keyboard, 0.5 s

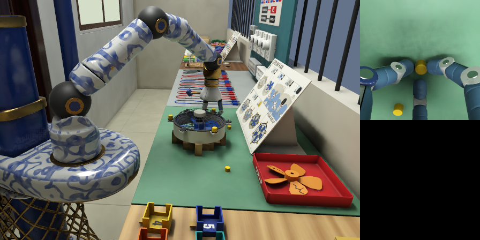R 130 432 1075, -1 100 0, 58 0 81, 20, tips 0 -18 146, 16 9 146, -16 9 147. Base. Camera 1256, 0 38 93, 100 -1 0

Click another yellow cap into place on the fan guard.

> a1 f7 x5 thumb 0 4 0 index -3 -1 0 middle 3 -2 0
